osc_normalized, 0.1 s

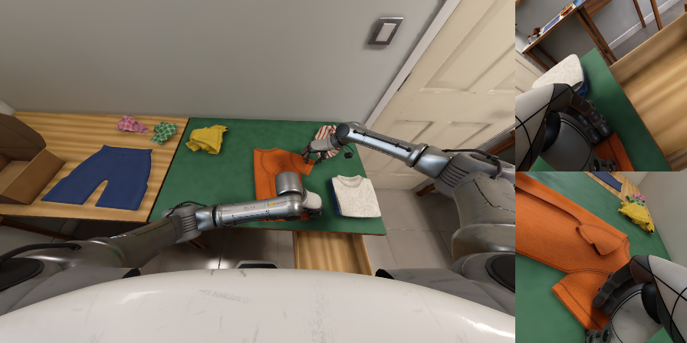R 638 -268 821, 0 0 -100, 25 97 0, 30, tips 15 28 134, 25 74 135, 7 74 135, -11 74 131. L 372 -196 821, 0 3 -100, -1 100 3, 30, tips 15 -28 134, 25 -74 135, 6 -73 135, -11 -75 131. Base. Head 0 56. Camera 127 -2 1497, 56 0 -83, 0 -100 0

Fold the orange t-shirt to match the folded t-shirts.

[0.000, 0.000, -0.010, 0.000, 0.000, 0.000, 0.42, 0.000, 0.000, 0.000, 0.000, 0.000, 0.000, 0.000, 0.000, 0.000, 0.000, 0.000, 0.000, 0.000, 0.000, -0.007, 0.000, 0.000, 0.000, 0.42, 0.000, 0.000, 0.000, 0.000, 0.000, 0.000, 0.000, 0.000, 0.000, 0.000, 0.000, 0.000, 0.000, 0.000, 0.000, 0.000, 0.000]
